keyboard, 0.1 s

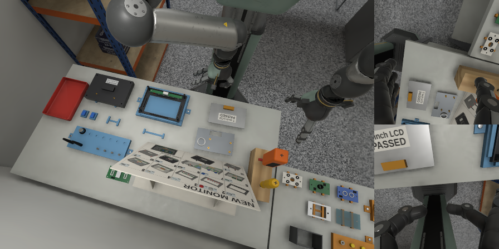R 115 707 448, 0 100 2, -96 -1 27, 28, tips 0 -24 129, 23 99 133, 0 22 130, -23 102 130. L 372 603 242, 1 100 1, -8 1 -100, 126, tips 0 76 145, 23 -74 147, 0 -74 147, -23 -74 147. Base. Camera 789, -2 94 35, 100 2 0

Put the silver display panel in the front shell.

B -2 7 0.0
